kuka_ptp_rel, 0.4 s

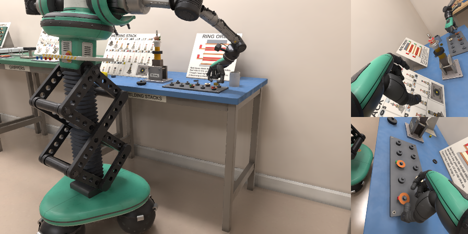R joints 87 77 -110 70 140 -67 -95, 415 -459 789, -13 5 -99, 34 94 0, 21, tips 16 22 106, 17 72 108, 6 44 74, -10 40 66, -21 39 60. L joints -3 93 12 119 137 -40 -52, 455 217 1040, 21 -37 -91, -46 78 -42, 47, tips 15 -4 125, 15 -90 125, 7 -43 74, -10 -40 66, -22 -39 60. Torso joints 240. Base. Camera -790 -1147 1049, 76 58 -30, 61 -79 -1

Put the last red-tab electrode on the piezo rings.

R: PTP_REL {A1 -3.50, A2 -2.29, A3 0.16, A4 -2.88, A5 2.31, A6 1.57, A7 -2.90}
R: GRIP(16.9)
R: SET_thumb({thumb_x 0.4, thumb_y 1.7, thumb_z 0.0})
R: SET_index({index_x 1.1, index_y -4.7, index_z -0.1})
R: SET_middle({middle_x 0.0, middle_y 0.0, middle_z 0.5})
R: SET_ring({ring_x 0.0, ring_y 0.5, ring_z -0.3})
L: PTP_REL {A1 0.18, A2 -0.25, A3 -0.06, A4 0.03, A5 -0.30, A6 -0.15, A7 0.20}
L: GRIP(47.8)
